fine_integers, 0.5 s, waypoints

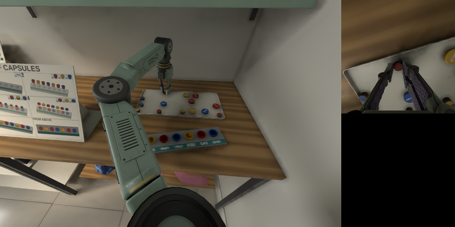R 855 107 829, 0 0 -100, -28 -96 0, 22. Base. Head 6 45. Camera 237 9 1248, 71 8 -70, 11 -99 0
85543,10742,82864,31076,-4392,33,2192,0,0,0,1055,7768

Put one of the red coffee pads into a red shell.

85339,10770,84313,31066,-4460,32,0,-3,3,0,1057,7765
